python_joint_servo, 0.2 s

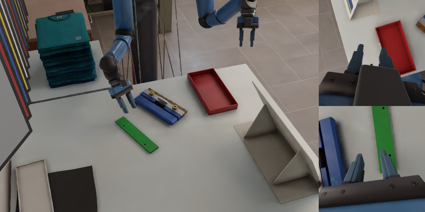R joints 39 -10 115 27 -83 129, 429 -370 82, 56 13 -82, 23 -97 1, 37. L joints 11 10 132 26 -112 -36, 508 208 276, 49 -32 -81, -63 -77 -8, 37. Torso joints 677. Camera 1445 -810 1186, -61 36 -70, 51 86 0
right.servo_j([0.687, -0.176, 2.011, 0.478, -1.443, 2.254])
right.gripper.move(0.037)
left.servo_j([0.197, 0.172, 2.302, 0.459, -1.953, -0.622])
left.gripper.move(0.037)
torso.move(0.677)

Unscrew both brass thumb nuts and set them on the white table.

right.servo_j([0.568, -0.129, 2.038, 0.329, -1.581, 2.381])
left.servo_j([0.095, 0.172, 2.232, 0.476, -1.959, -0.841])
